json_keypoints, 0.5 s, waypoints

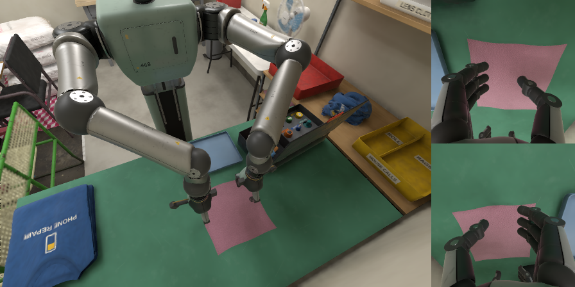R 594 -14 97, -2 0 -100, -100 0 2, 51, tips 0 -36 145, 23 34 147, 0 34 147, -23 34 146. L 589 179 93, -3 1 -100, 100 0 -3, 51, tips 0 35 145, 23 -34 147, 0 -34 147, -23 -34 146. Base. Camera 828 -50 820, -55 21 -81, 36 93 0
{"right": {"points": [596.5, -14.8, 216.7, 629.9, -14.4, 96.1, 558.5, -14.4, 97.4], "thumb": [0.0, -35.6, 145.1], "index": [23.0, 33.5, 146.7], "middle": [0.0, 33.5, 146.6], "ring": [-23.0, 34.0, 146.4]}, "left": {"points": [591.7, 178.3, 212.7, 624.4, 179.1, 91.8, 553.0, 178.9, 93.6], "thumb": [0.0, 35.3, 145.0], "index": [23.0, -33.8, 147.1], "middle": [0.0, -33.8, 146.6], "ring": [-23.0, -33.6, 146.3]}, "base": [0.0, 0.0, 0.000]}

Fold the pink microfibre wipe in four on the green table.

{"right": {"points": [627.4, 12.2, 180.6, 661.5, 12.4, 60.1, 589.9, 12.4, 61.1], "thumb": [0.0, -36.0, 145.3], "index": [23.0, 33.4, 146.7], "middle": [0.0, 33.6, 146.6], "ring": [-23.0, 34.2, 146.0]}, "left": {"points": [627.1, 205.8, 176.3, 659.9, 206.6, 55.5, 588.6, 206.5, 57.2], "thumb": [0.0, 35.0, 145.0], "index": [23.0, -33.7, 147.2], "middle": [0.0, -34.3, 146.6], "ring": [-23.0, -33.8, 146.3]}}
